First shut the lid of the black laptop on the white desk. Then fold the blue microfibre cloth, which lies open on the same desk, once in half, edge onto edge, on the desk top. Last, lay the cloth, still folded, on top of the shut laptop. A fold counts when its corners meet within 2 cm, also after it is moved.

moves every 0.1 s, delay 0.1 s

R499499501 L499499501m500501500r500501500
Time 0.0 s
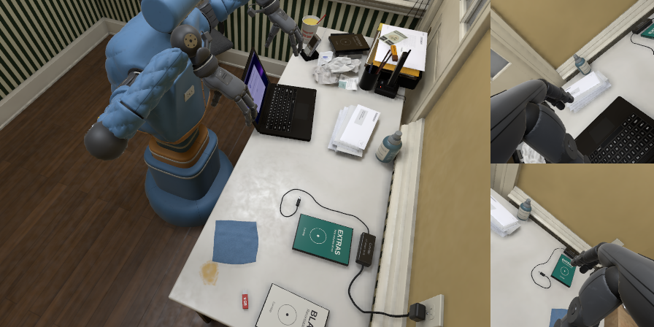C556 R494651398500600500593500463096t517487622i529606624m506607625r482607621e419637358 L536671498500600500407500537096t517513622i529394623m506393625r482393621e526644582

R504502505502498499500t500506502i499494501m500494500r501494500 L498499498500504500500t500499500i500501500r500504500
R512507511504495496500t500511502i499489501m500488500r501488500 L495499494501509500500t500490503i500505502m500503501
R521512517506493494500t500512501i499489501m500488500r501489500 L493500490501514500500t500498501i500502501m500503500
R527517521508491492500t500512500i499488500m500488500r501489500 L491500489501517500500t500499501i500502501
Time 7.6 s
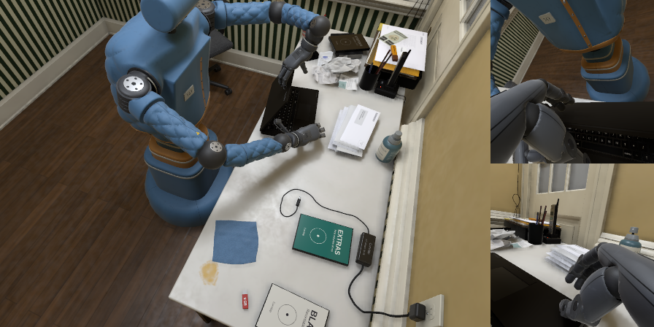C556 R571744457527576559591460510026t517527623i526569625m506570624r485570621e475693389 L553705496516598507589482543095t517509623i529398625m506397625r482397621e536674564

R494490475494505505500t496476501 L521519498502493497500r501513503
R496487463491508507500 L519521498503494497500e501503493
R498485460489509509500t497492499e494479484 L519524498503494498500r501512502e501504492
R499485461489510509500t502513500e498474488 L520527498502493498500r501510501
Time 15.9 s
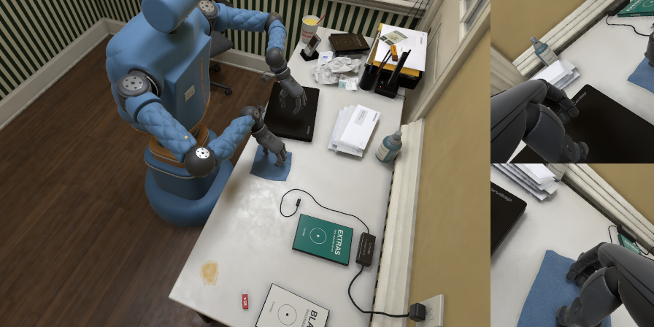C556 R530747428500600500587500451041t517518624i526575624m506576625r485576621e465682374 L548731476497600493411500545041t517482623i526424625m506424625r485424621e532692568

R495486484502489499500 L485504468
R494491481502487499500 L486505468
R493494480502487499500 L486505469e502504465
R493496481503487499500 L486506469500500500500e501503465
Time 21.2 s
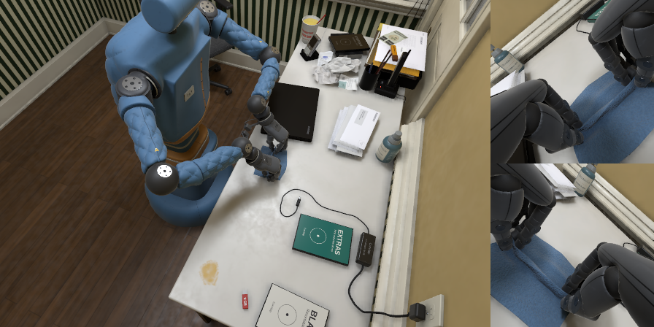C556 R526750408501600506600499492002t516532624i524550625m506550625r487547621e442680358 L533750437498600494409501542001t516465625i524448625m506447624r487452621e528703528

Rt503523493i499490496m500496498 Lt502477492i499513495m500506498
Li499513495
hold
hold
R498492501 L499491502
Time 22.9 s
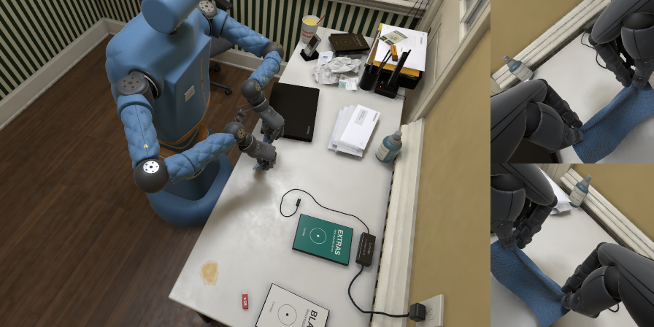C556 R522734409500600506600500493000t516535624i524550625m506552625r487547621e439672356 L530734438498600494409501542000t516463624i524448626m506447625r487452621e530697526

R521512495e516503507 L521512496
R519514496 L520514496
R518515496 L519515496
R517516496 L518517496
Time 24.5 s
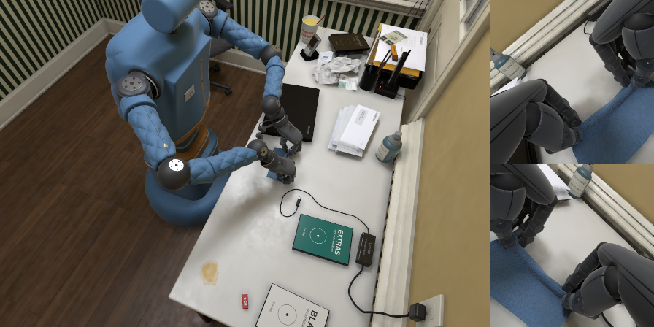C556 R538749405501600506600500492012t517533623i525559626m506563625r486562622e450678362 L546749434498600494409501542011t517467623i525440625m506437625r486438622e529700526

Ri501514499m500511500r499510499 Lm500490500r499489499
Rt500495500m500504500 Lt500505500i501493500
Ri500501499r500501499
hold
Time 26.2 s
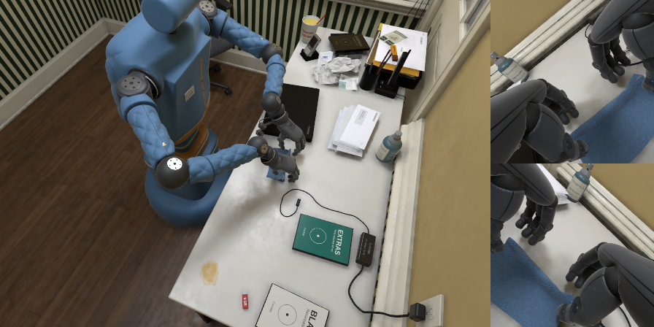C556 R538744405501600505600500495035t517520624i526572624m506572624r485573621e449675361 L545743434499600495410501545035t517479624i526427625m506427625r485427621e530698526

R489495507497493500500 L488495502503506499500
R493498505 L492498502
hold
hold
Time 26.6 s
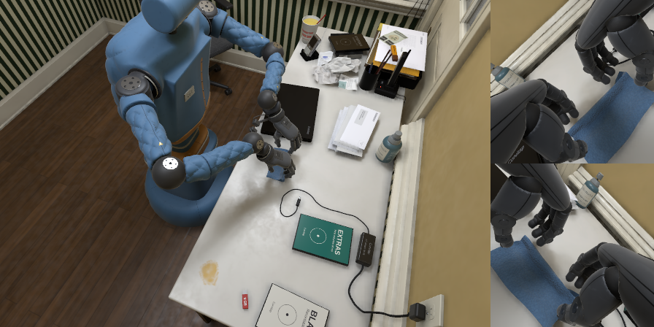C556 R534742407500600502600500502035t517520624i526572624m506572624r485573621e448675360 L541742434500600498414500551035t517479624i526427625m506427625r485427621e530697526

hold
Rt500495500i501506500m500506500r499506500 L499499501t500505500i500495500m500495500r500495500
R498499502t500489500i501511500m500512500r499511500 Lt500511500i501489500m500489500r499489500
R498499502501500500500t500484500i501516500m500516500r499514500 L498499501499500500500t500516500i501485500m500485500r499486500
R498499502501501500500t500482500i502517500m500517500r498517500 L498499502t500518500i502483500m500483500r499484500
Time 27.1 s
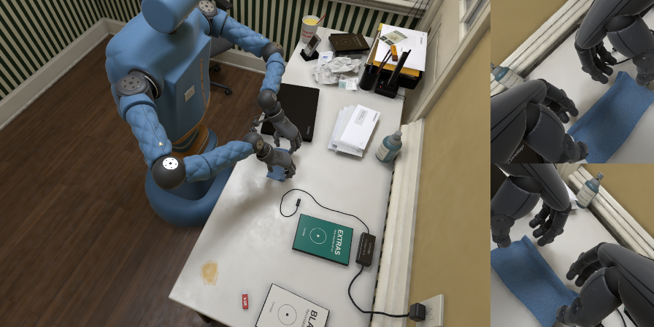C556 R534742407500600502600500502051t517513624i527581624m506581625r484581621e448675360 L541742434499600498414500550050t517486624i527419625m506419625r484419621e530697527

R498499502t500486500i501514500m500513500r499514500 L499499502499499500500t500516500i501485500m500485500r499485500
R498499503501501499500m500508500 L499499502499499500500m500490500
R498499502 L498499502
R498499502 L498499502499499500500r500498500
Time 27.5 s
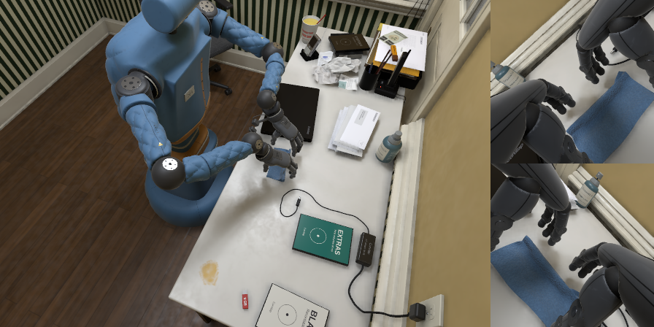C556 R533743408501600504600499501083t517497624i528597624m506597625r483597621e447675360 L541742434499600497413501550086t517505624i528402625m506402625r483402621e530698527

R498499502
R498499503501501500500 L499499501499500500500
R498499502 L499499501498500500500
R498499502501501499500 L498500502
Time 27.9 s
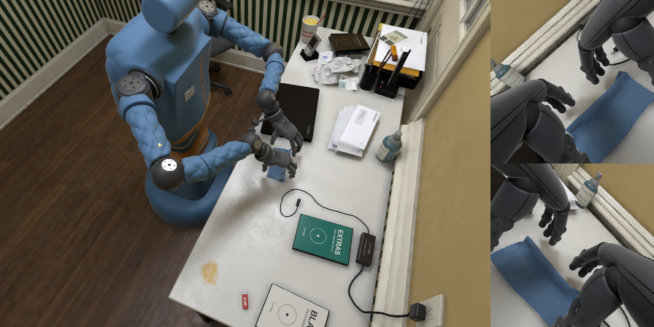C556 R533743408501600505600499500084t517496624i528597624m506597625r483597621e447676360 L541743435499600495413502549087t517505624i528402625m506401625r483401621e530699528

R498499502 L498500502499499500500
R498501502 L498501502
R498507502 L499507501
R499513502 L500513501e498504500
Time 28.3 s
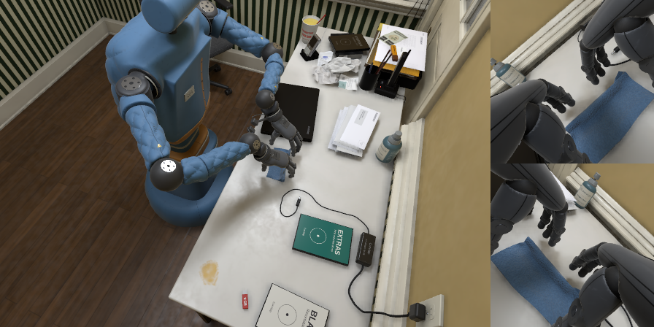C556 R532744409502600505600498499084t517496624i528597624m506597625r483597621e446677360 L540744435499600494412502548087t517505624i528402625m506401625r483401621e529700528

R500513501 L499514501e498504500
R499510501 L499511501
R499509501 L499509501
R499507501 L500507501
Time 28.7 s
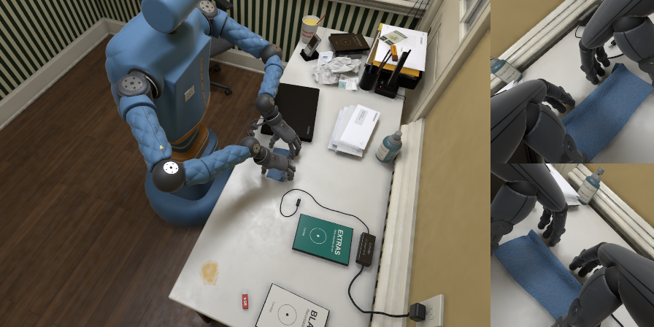C556 R532749409502600505600498499084t517496624i528597624m506597625r483597621e447680360 L540750435499600494412502548087t517505624i528402625m506401625r483401621e528702529

R499504501
hold
L499501501
hold
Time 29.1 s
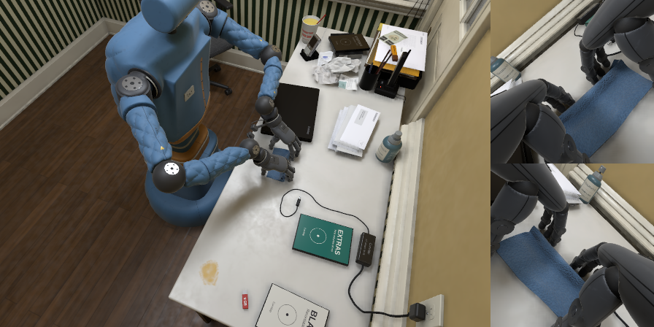C556 R532751409503600505600497499084t517496624i528597624m506597625r483597621e447680361 L540751435500600494412503548087t517505624i528402625m506401625r483401621e528702529

Rt500502500i500496500m500497500r500497500 Lt500498500i500502500m500503500r500502500
Rt500508500i499491500m500492500r501492500 Lt500492500i499508500m500508500r501508500
Rt500512500i499487500m500488500r501488500 Lt500488500i499511500m500512500r501511500
Rt500512500i499487500m500488500r501488500 Lt500488500i499511500m500512500r501511500
Rt500512500i499488500m500488500r501488500 Lt500488500i499510500m500512500r501511500
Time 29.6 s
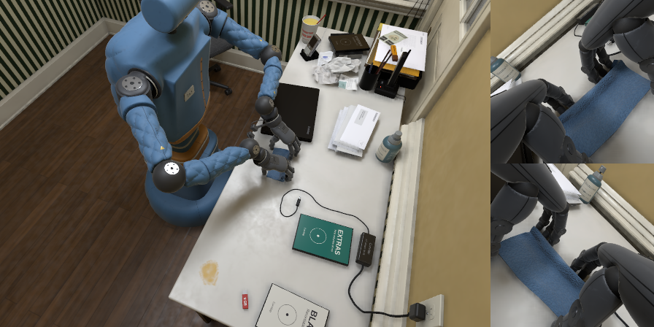C556 R532751409502600505600498499064t516504624i527584625m506586624r484585621e447680361 L540751435499600494412502548069t516498624i527413625m506412624r484412621e528702529

Rt500512500i499495500m500490500r500495500 Lt500489500i500504500m500505500r500505500
Rt500511500i500496500m500495500r500495500 Lt500495500i500504500m500505500r500504500
Rt501502500m500499500r500495500 Lt501495500
Rt501508500i499493500m500498500r501493500 Lt501495500
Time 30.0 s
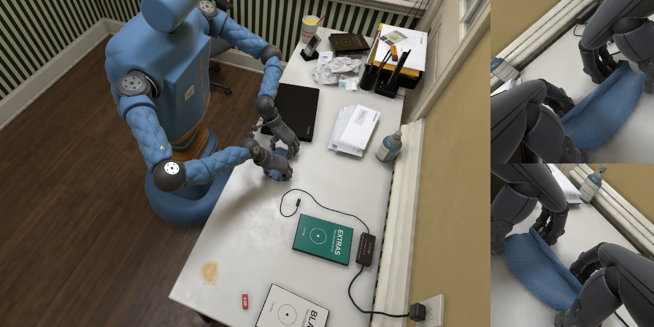C556 R532751409502600506600498499049t516512624i526577625m506578624r485577621e447680361 L540751435499600494412502548057t516492623i527419625m506418624r484419621e528702529

Rt501515499i499490499m500495500r501494500 Lt501493500i500503499r500505500
R499501500t501518498i499490498m500494499 Lt501486499i500507499m500503499r501506500
Rt501516497i499491498m500493499r500495500 Lt501481498i499509499m500506499
Rt500507499i500495500m500494500r501493500 Lt501485499r500504500
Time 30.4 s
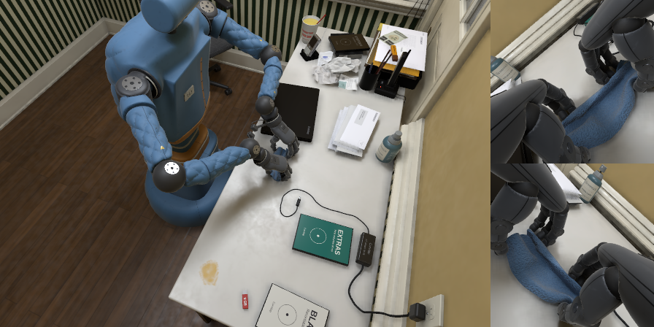C556 R532751409502600506600498499025t517527622i525565623m506572624r485570621e447680361 L540751435499600494412502548042t517482623i526426624m506422624r485424621e528702529

Rt500499500 Lt500493500i500504500m500505501r500505500
Rt500497501r500494500 Li500502500m500504500r501506500
Rt500497501m500498500r500496500 Lt500501500m500503500r501506500
Rt500497501r500497500 Li500501500m500503500r500505500
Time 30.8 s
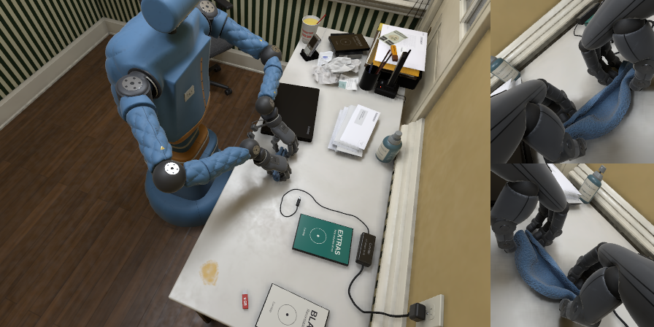C556 R533751409502600505600498499022t517527622i525563624m506568624r486563621e447680361 L540751435499600494412502548031t517476623i526430624m506427624r485431621e528702529

Ri500500501r500498500 Lt500502501
Rm500499501r500498500
Lt499502501r500501500
Ri500499500m500498500r500498500 L499501502r500501500
Rm500498500 Lr500502500
Rt499498500i500501500m500500501r500501500 Li500499501m500500501r500499500
Rt499490501i501510501m500509501r499512502 L499500502t499510501i501492501m500492501r499490501
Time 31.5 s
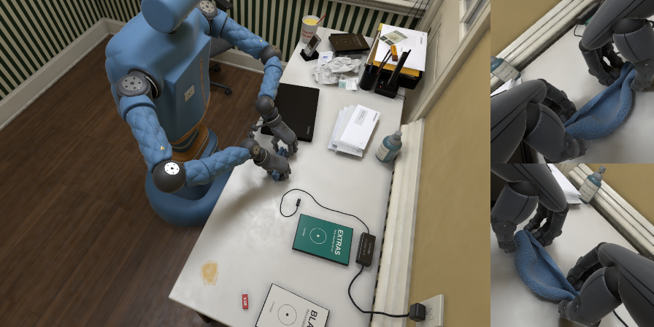C556 R533751409502600505600498499022t517526623i525563624m506566624r486559621e447680361 L540751435499600494412502548030t518476623i526430624m506429624r486435621e528702529

R499499501t499481501i502523501m500521501r498522502 L499499502t499520501i502481501m500482501r498477501
Rt500478501i502526500m500525500r498524500 Lt499523500i502479500r498475500
R499499501t500481499i502519499m500520499 L499499501t500519499i501485499m500484499
Rt500491499m500515499r499511498 L500498501t500511499m500488499r499492499
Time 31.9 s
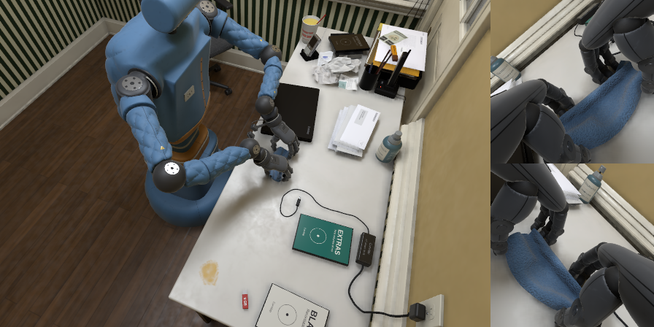C556 R532751409502600505600498499064t517506624i527587625m506586625r484582623e447680361 L540751435499600494412502548068t517496624i527410625m506413625r484411622e528702529

R499497501t500497500r499508499 L500497501t500503500m500490499r500497499
Rm500501500 L499496501t500499500i500499500m500498500
R499497501t500501500m500496500 Lm500502500
R499498501
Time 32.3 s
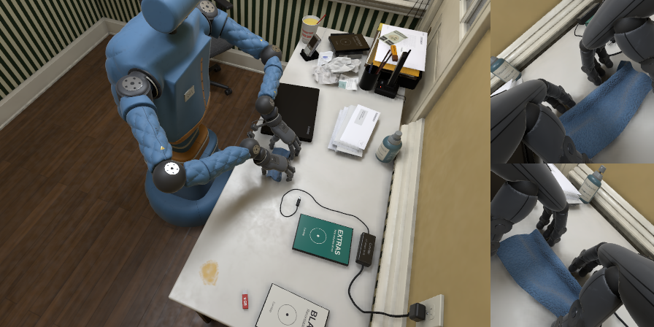C556 R532750409502600505600498499077t517500624i528592625m506596624r483592621e447680360 L540750435499600494412502548080t517501624i528406624m506403624r483406621e528702529

hold
hold
hold
R498491502 L498491501
R497484502e499491498 L497483501
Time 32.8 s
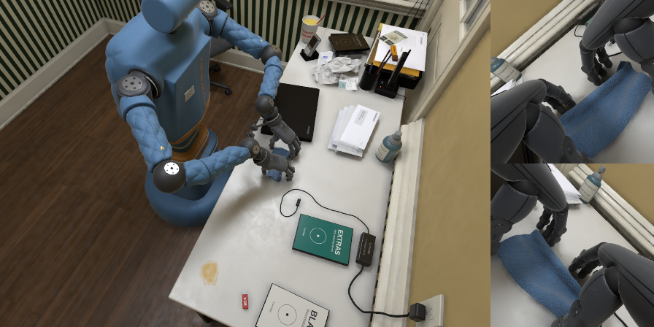C556 R532749409502600505600498499074t517501623i528592625m506593624r483592621e447679360 L540749435499600494412502548078t517501623i528406624m506405624r483406621e529702529

R497481502e500488498 L498481502
R498485501 L498485502
R499491501 L498491502
hold
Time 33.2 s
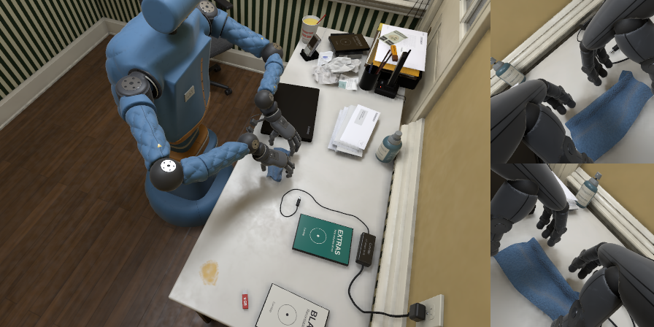C556 R531743409502600505600498499074t517501623i528592625m506593624r483592621e446676359 L539743435499600494412502548078t517501623i528406624m506405624r483406621e530699529

R499498501
hold
Rt500504500i500497500m500497500r500498500 Lt500497500i500504500m500503500r500503500
R498498501t500509500i499491500m500491500r501492500 L499499501t500491500i499509500m500509500r501508500
R497499501t500513500i499488500m500488500r501488500 L498499502t500488500i499513500m500513500r501512500
R497499500t500512500i499488500m500488500r501488500 L496499503t500488500i499513500m500512500r501512500
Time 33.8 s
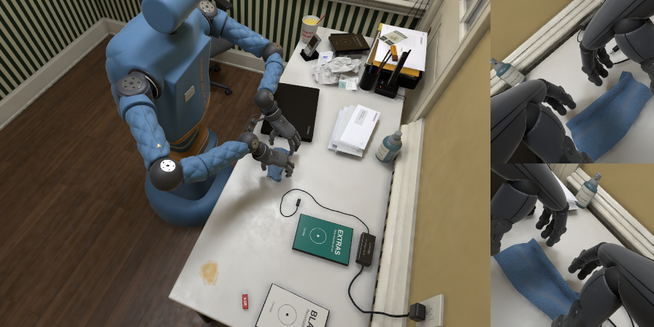C556 R531743409502600505600498499063t517507623i527586625m506587624r484587621e446676359 L539743435499600494412502548066t517495624i527413625m506411624r484412621e530699529

R496499500t500511500i499488500m500488500r501488500 L496499503t500489500i499512500m500512500r501512500
R496499501t500510500i499488500m500488500r501488500 L497499503t500490500i499512500m500512500r501512500
R496499501t500509500i499489500m500489500r501489500 L497499503t500491500i499510500m500512500r501512500
R497499501t500508500i500495500m500496500r500494500 L497499503t500491500i500505500m500505500r500505500
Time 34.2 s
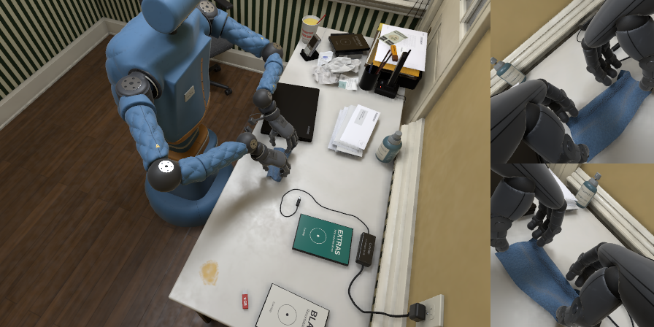C556 R530743409502600505600498499033t517521623i526571625m506571624r485571621e445676359 L538743436499600494412502548037t517481624i526429625m506427624r485427621e530700529

R497499500t500502500i500497500m500497500r500497500 L497499502t500498500i500503500m500504500r500504500
R496499500t500503500 L497499502t500497500
R496499501t500502499i500497499 L496499503t500499500m500501500
R496498501t500501500i500499500m500499500 L496499503t500493498i500504499m500501499
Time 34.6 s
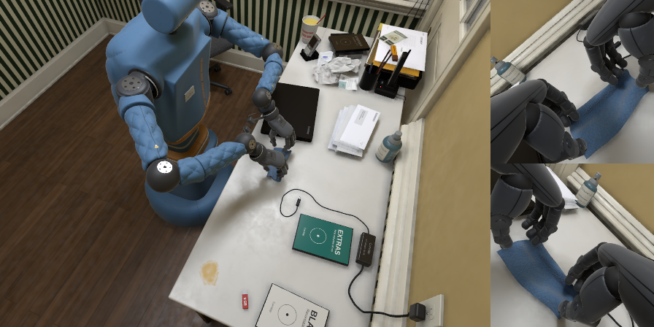C556 R528743409502600505600498499024t517526624i525566625m506567624r486567621e444676358 L537743437499600494412502548027t517476624i525433625m506433624r486433621e530700530

R497498501t500503500i500498500 L496499503t500499500i500501500m500500501
R497499500t501508498i500495499m500498499 L497498503t500494499i500503499m500502500
R496499500t500500501i500501500m500500501 L497499503t500501501i500498501m500500501e501497501
R496499500t500498501m500500501 L497499502
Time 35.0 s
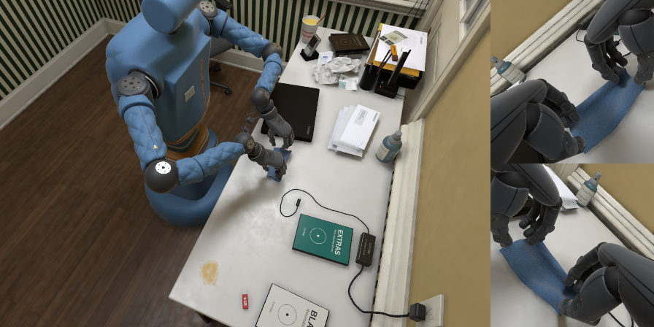C556 R527743409502600505600498499016t517532622i525562624m506565624r486567621e442676358 L535743438499600494412502548020t517471623i525435624m506434625r486433621e530700530

R497499501 L496498502
R497499501 L496499503
R496500501 L497500503
R497506501 L498507502
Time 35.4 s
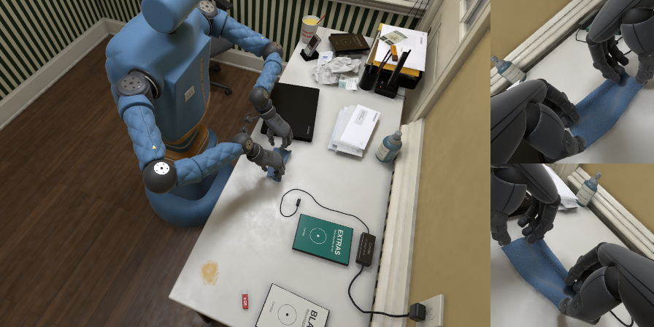C556 R526744408502600505600498499021t517528624i525566625m506566625r486567621e441676357 L534743438499600494412502548023t517473624i525433625m506433625r486433621e530700531

R499512501 L499513501
R500513501 L500513501
R500509501 L500509501
R499508501 L499508501
